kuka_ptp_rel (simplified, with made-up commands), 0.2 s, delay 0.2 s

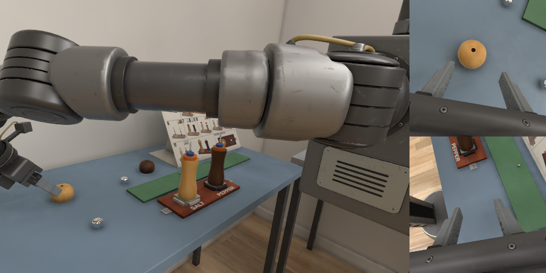R joints 113 64 -118 124 -41 21 -109, 441 -242 163, 5 64 -76, 100 -8 0, 52. L joints 91 44 -120 41 -49 60 -149, 645 454 62, 16 -63 -76, -97 -26 1, 72. Torso joints 729. Camera -19 605 392, 65 -71 -28, -72 -69 9

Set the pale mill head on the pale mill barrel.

R: PTP_REL {A1 -0.07, A2 -0.04, A3 -0.03, A4 -0.19, A5 0.03, A6 0.10, A7 -0.11}
L: PTP_REL {A1 -0.26, A2 -0.12, A3 0.12, A4 -0.53, A5 0.17, A6 0.19, A7 0.31}
